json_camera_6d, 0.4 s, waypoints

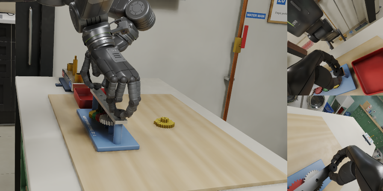R -53 31 788, -10 96 27, 76 25 -59, 24, tips 14 27 124, 23 66 126, 6 66 126, -10 43 56, -22 41 51. L -128 -36 987, -11 95 28, 89 -4 46, 23, tips 16 -27 124, 26 -64 127, 7 -66 126, -10 -43 56, -22 -42 51. Base. Camera 355, 10 -96 -28
{"right": {"position": [-0.053, 0.031, 0.788], "rotation": [0.636, -0.148, 0.757, 0.764, 0.253, -0.593], "gripper": 0.024, "thumb": [0.014, 0.027, 0.124], "index": [0.023, 0.066, 0.126], "middle": [0.006, 0.066, 0.126], "ring": [-0.010, 0.043, 0.056], "little": [-0.022, 0.041, 0.051]}, "left": {"position": [-0.128, -0.036, 0.987], "rotation": [-0.449, -0.300, 0.842, 0.887, -0.036, 0.461], "gripper": 0.023, "thumb": [0.016, -0.027, 0.124], "index": [0.026, -0.064, 0.127], "middle": [0.007, -0.066, 0.126], "ring": [-0.010, -0.043, 0.056], "little": [-0.022, -0.042, 0.051]}, "base": [0.000, 0.000, 0.000]}

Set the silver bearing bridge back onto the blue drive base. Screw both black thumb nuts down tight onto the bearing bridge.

{"right": {"position": [-0.053, 0.031, 0.788], "rotation": [-0.164, -0.287, 0.944, 0.981, 0.052, 0.187], "gripper": 0.036, "thumb": [0.014, 0.022, 0.124], "index": [0.024, 0.072, 0.126], "middle": [0.006, 0.072, 0.126], "ring": [-0.010, 0.040, 0.063], "little": [-0.021, 0.040, 0.058]}, "left": {"position": [-0.129, -0.036, 0.988], "rotation": [-0.964, -0.172, 0.202, 0.241, -0.246, 0.939], "gripper": 0.037, "thumb": [0.015, -0.021, 0.124], "index": [0.024, -0.073, 0.126], "middle": [0.007, -0.072, 0.125], "ring": [-0.010, -0.040, 0.063], "little": [-0.021, -0.040, 0.057]}, "base": [0.000, 0.000, 0.000]}
